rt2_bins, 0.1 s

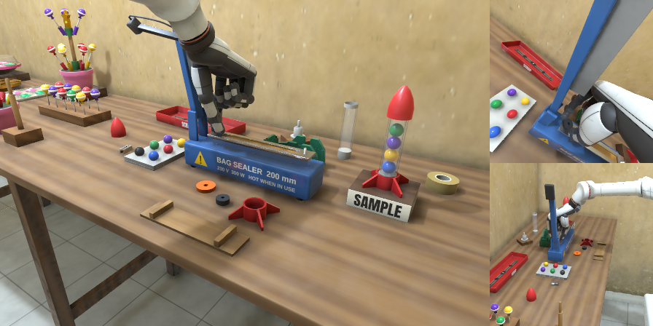R 653 -196 106, 0 0 -100, 100 -5 0, 0, tips 4 50 176, 39 78 178, 10 64 99, -14 59 88, -30 58 80. Base. Camera 59 -600 344, 79 45 -42, 49 -87 0

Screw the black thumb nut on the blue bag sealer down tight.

0 128 128 128 128 128 128 255 130 126 129 128 129 129 128 128 128 128 128 128 128 128 128 128 128 128
